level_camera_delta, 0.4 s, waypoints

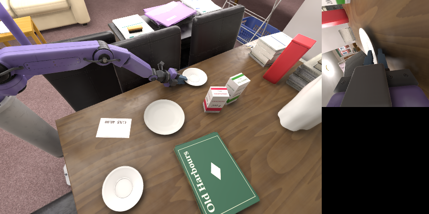R 153 628 620, 82 47 32, -44 88 -17, 17. Camera 1410, 3 83 56, 100 -3 0

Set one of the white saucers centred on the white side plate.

R500501500500500500483
